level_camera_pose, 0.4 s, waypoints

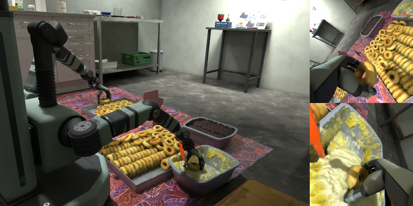R 229 712 1109, -14 98 -11, 97 16 16, 76, tips 13 -5 105, 18 84 105, 3 84 105, -11 84 102. L -291 456 1382, 0 100 0, -72 1 -69, 60, tips 12 -3 104, 18 -76 105, 3 -76 105, -11 -71 102. Base. Camera 834, 1 31 95, 100 -4 0
R557678527486598489597516516076t500500500i500500500m500500500r500500500 L427614595500600500428501431060t500500500i500500500m500500500r500500500 B500500500

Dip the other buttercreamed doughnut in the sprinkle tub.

R557679527486598489597516516065t500505500i500493500m500492500r500494500 L427614595500600500428501431057t500498500i500502500m500501500
